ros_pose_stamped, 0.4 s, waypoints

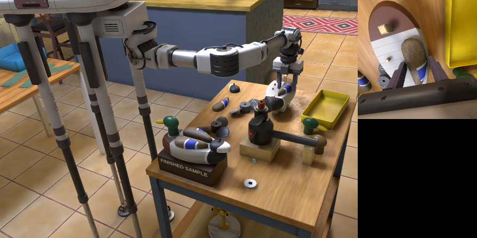R 779 194 930, 0 -1 -100, 96 -29 0, 51. Base. Camera 804 -1153 1635, -31 79 -53, 95 30 -11
pose: {position: {x: 0.7793, y: 0.1936, z: 0.9304}, orientation: {x: 0.802, y: 0.597, z: -0.001, w: 0.003}}
gripper: {position: 0.0508}
base: {forward: 0.0000, left: 0.0000, turn_left: 0.000}

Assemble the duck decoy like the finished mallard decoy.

pose: {position: {x: 0.7753, y: 0.1956, z: 0.9699}, orientation: {x: 0.822, y: 0.569, z: -0.001, w: -0.005}}
base: {forward: 0.0000, left: -0.0001, turn_left: 0.000}
